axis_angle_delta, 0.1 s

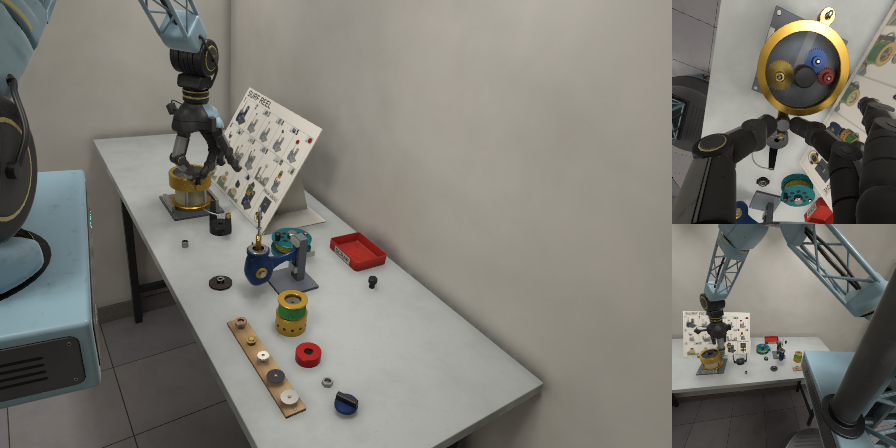R 411 639 127, 0 0 -100, 90 44 0, 13, tips 0 -21 175, 30 98 176, 0 16 178, -30 102 174. Camera 199 -487 603, 43 77 -47, 90 -43 11

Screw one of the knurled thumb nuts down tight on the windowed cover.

position: -0.1 -0.1 0.0; rotation: 0.00 0.00 -1.00 25.5; gripper: 0.0; thumb: 0.0 0.8 -0.3; index: 0.0 0.0 0.0; middle: 0.0 -1.5 -0.6; ring: 0.0 0.6 -0.5
